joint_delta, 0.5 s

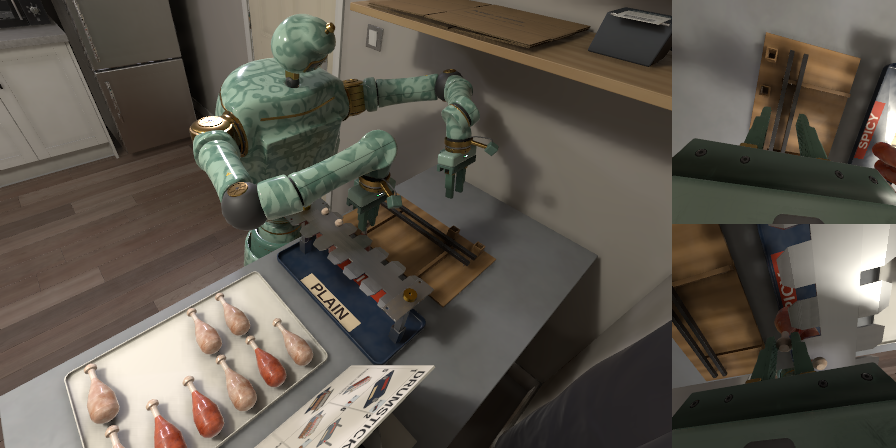R joints 105 21 -77 98 -131 129 34, 479 -54 188, 0 1 -100, -3 -100 -1, 21. L joints 119 49 -95 106 -122 104 23, 544 231 196, 26 -1 -97, -2 -100 0, 36. Torso joints 244. Base. Camera 865 -545 754, -52 52 -68, 66 75 6

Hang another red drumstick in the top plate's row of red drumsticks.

R482579512540519483472497 B500500500
